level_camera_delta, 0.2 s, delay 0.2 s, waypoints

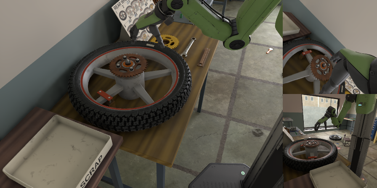R -4 478 769, 3 99 14, -94 -2 34, 96, tips 15 -12 123, 21 106 124, 4 106 125, -13 107 122. Base. Camera 777, -4 70 71, 100 6 0

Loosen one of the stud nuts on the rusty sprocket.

R501499500500499500500r500500500 B551496416
